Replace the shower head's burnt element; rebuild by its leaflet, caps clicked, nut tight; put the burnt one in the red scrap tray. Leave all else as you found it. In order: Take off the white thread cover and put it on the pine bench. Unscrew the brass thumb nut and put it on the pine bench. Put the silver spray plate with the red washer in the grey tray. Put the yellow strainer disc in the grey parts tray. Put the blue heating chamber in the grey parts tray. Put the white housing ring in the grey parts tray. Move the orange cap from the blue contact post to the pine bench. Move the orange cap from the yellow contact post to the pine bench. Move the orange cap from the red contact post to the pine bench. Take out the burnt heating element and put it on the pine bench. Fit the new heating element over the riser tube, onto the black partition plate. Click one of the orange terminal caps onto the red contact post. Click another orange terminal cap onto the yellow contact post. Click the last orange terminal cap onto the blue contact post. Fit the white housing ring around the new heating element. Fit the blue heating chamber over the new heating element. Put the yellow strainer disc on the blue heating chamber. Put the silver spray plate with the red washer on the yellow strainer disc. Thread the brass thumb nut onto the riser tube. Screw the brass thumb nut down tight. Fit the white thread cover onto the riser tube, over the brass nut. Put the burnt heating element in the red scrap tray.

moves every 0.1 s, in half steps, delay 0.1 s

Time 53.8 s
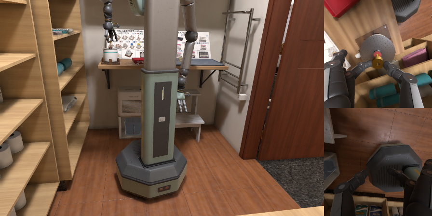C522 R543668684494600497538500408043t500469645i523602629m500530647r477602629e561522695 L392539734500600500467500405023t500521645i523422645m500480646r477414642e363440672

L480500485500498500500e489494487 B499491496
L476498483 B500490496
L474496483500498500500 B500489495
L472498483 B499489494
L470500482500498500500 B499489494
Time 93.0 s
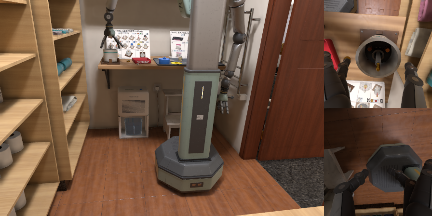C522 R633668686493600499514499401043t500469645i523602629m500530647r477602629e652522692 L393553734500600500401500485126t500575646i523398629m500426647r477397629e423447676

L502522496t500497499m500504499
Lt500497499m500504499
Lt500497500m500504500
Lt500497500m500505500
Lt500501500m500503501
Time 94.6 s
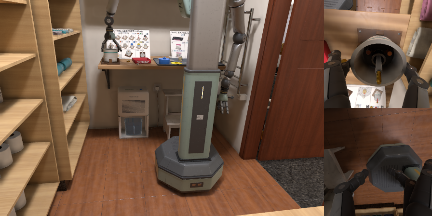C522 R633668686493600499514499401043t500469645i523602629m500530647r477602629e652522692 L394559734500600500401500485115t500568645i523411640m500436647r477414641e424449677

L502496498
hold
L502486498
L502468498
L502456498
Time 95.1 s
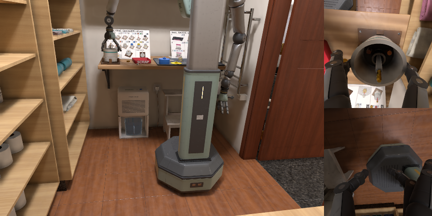C522 R633668686493600498514499401043t500469645i523602629m500530647r477602629e652522692 L394557734500600500401500485115t500568645i523414642m500436647r477418644e424449677

L502452498
L502444498
L504432498
L516416502
L540404505
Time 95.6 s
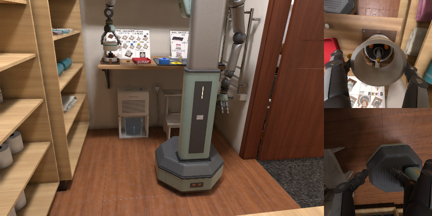C522 R633668686493600499514499401043t500469645i523602629m500530647r477602629e652522692 L394542734500600500401500485115t500568645i523414642m500436647r477418644e422444672

L570410508
L597432514
L615456516
L621474516e505476511
L625486519e507474523
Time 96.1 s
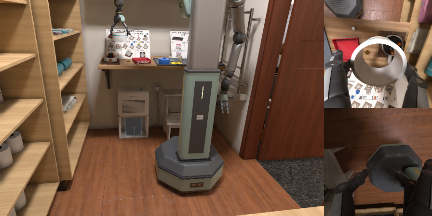C522 R633668686493600499514500401043t500469645i523602629m500530647r477602629e652522692 L417524737499600500401500485115t500568645i523414642m500436647r477418644e421439666

L625492517e508484531
L623502515e511490542
L625506515e518476552
L625508517e525474563
L621510516e528486568
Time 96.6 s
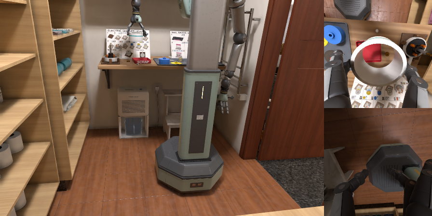C522 R633668686493600499514499401043t500469645i523602629m500530647r477602629e653522692 L450524742499600500401499485115t500568645i523414642m500436647r477418644e424433676

L623514517e533494574
L621516514e541496579
L621516514e549498582
L621520514e556506585
L621522514e566508586
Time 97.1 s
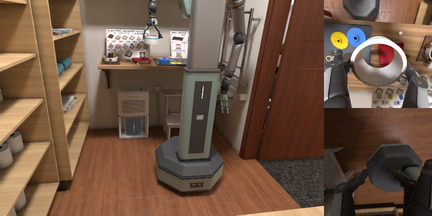C522 R633668686493600498514499401043t500469645i523602629m500530647r477602629e653522692 L484529747499600500401499485115t500568645i523414642m500436647r477418644e435430697

L619522516
L619524516
L617524516
L617526516e590520569
L615528514e597520562
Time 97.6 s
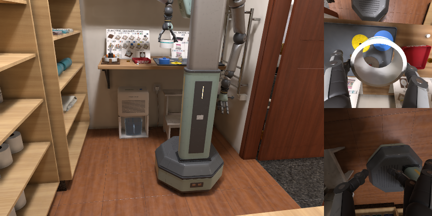C522 R633668686493600498514499401043t500469645i523602629m500530647r477602629e653522692 L517536752499600500401499485115t500568645i523414642m500436647r477418644e456435719

L615530514e598526554
L615530516e605532547
L615532516e608532539
L613534513e609534529
L609536513e610536523
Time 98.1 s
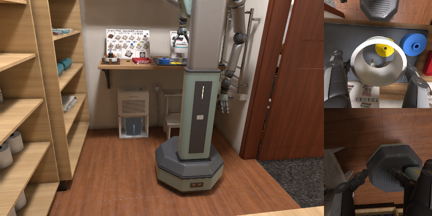C522 R633668686493600498514499401043t500469645i523602629m500530647r477602629e653522692 L549546756499600500401499485115t500568645i523414642m500436647r477418644e485442733

L609540515e615538514
L591540511
L562538505
L530528504
L506510501
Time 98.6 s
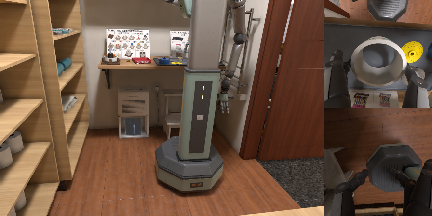C522 R634669686493600498514499401043t500469645i523602629m500530647r477602629e653522692 L573557760499600500401499485115t500568645i523414642m500436647r477418644e512452735

hold
hold
hold
hold
hold
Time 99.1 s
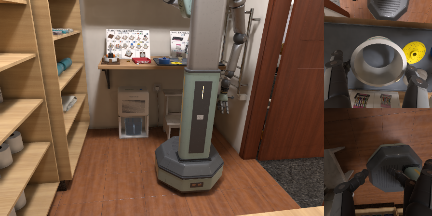C522 R633668686493600499514500401043t500469645i523602629m500530647r477602629e653522692 L574558760500600500401500485115t500568645i523414642m500436647r477418644e513453735

L494498497
hold
hold
L498498496
hold
L498500498
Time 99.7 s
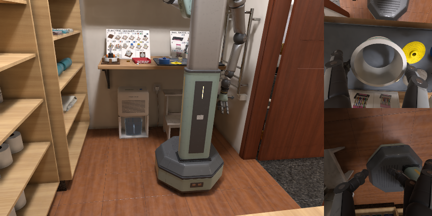C522 R633668686493600498514499401043t500469645i523602629m500530647r477602629e653522692 L573558760500600500401500485115t500568645i523414642m500436647r477418644e512453735

L498516498t500487502i500499499m500518502
L498532498
L498536496
L498534498t500491502i500501500m500514502
L498528498t500497501i500501501m500505501
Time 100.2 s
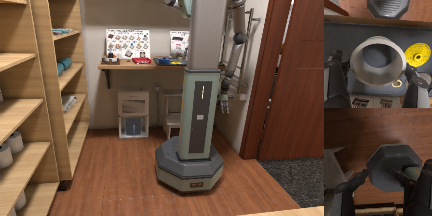C522 R633668686493600498514499401043t500469645i523602629m500530647r477602629e653522692 L573565760500600500401500485115t500567645i523413641m500435647r477418644e514457735

L498522496t500501500m500501500
L498510496t500501500m500500501
Lt500501500
Lt500501501m500499501
Lt500503501m500497500
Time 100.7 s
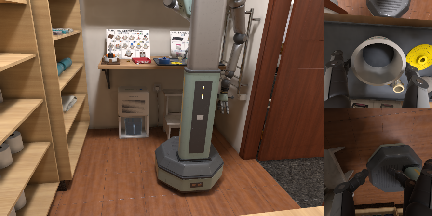C522 R633668686493600499514500401043t500469645i523602629m500530647r477602629e653522692 L573569760500600500401500485119t500570645i523414642m500434647r477418644e515460734

Lt500505501i500494496m500493500r500493496
Lt500504500i500490493r500488493
Lr500488492
Lt500501499i500493495m500499500r500490493
L498494498i500493494r500492494
